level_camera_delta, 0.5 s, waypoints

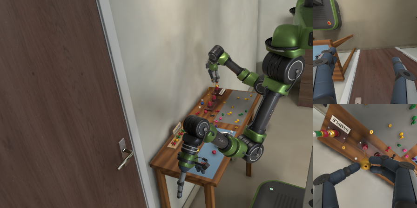R 256 904 1733, 0 100 -1, 21 0 -98, 18, tips 0 -18 129, 12 16 131, -12 17 130. L 10 844 795, 0 100 0, -64 0 -77, 126, tips 0 75 145, 12 -74 147, -12 -74 147. Base. Camera 1880, -8 51 86, 99 15 0

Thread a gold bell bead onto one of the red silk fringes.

R500523501501500499497t500502499i500498499m500499500 L500500500500500500500 B500500500
